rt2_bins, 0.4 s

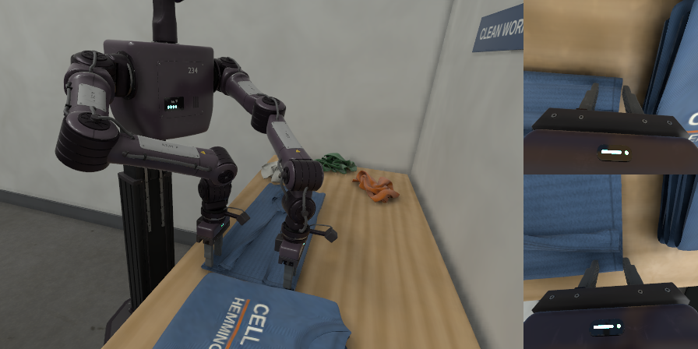R 378 -85 832, 0 0 -100, 39 -92 0, 44. L 583 -3 833, 0 0 -100, 39 -92 0, 44. Base. Camera 945 -587 1372, -59 72 -36, 75 65 7

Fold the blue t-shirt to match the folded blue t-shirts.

0 127 128 120 128 128 128 153 124 129 119 128 128 128 154 128 128 128
